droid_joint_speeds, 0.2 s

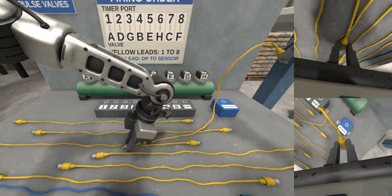R joints 130 67 -86 87 -76 107 -31, 430 -374 280, 39 14 -91, 80 -55 25, 16. L joints 122 4 -118 103 -57 87 6, 336 56 19, -10 41 -91, -97 -24 0, 16. Torso joints 283. Base. Head 0 32. Camera 129 0 327, 84 0 -54, 0 -100 0

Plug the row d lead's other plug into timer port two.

[0.00, -0.03, 0.00, -0.01, 0.00, 0.00, 0.01, 1.00, 0.13, 0.12, 0.09, 0.05, 0.05, 0.08, -0.03, 1.00, 0.000, 0.000, 0.000, 0.00, 0.00, 0.00]
